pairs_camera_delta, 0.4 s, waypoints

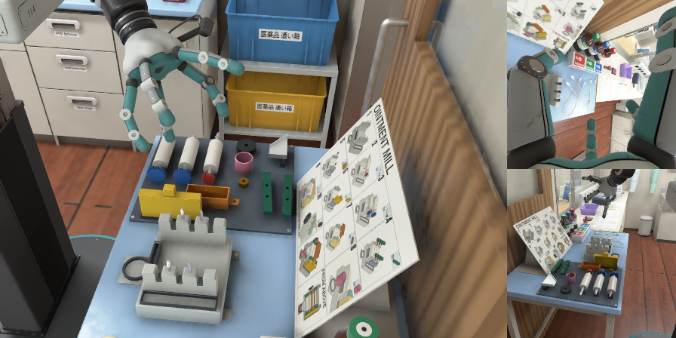R -103 -74 710, 48 87 -8, -68 31 -67, 131, tips 0 -74 147, 113 -37 129, 43 59 147, -43 59 147, -113 -37 129. Base. Camera 776, 4 -75 -66

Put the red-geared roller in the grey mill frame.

position x=+25 y=-3 z=+112 rotation rx=+6.8 ry=-35.8 rz=-3.2 grip=-28 thumb thumb_x=+0 thumb_y=+10 thumb_z=+0 index index_x=+0 index_y=+0 index_z=+0 middle middle_x=-11 middle_y=-14 middle_z=+0 ring ring_x=+11 ring_y=-14 ring_z=+0 little little_x=+0 little_y=+0 little_z=+0
